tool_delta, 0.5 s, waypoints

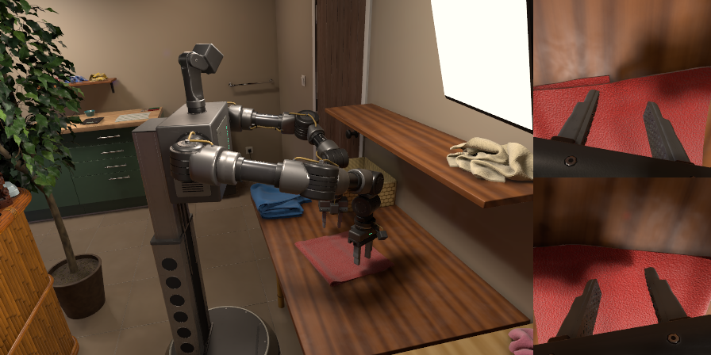R 286 755 995, -2 100 -4, -79 -4 -62, 49. L 219 755 1225, -4 100 2, 100 4 -4, 50. Base. Camera 822, -2 40 92, 100 6 0

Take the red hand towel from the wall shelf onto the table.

R493513506495496539504 L487482506505495461500 B500500500
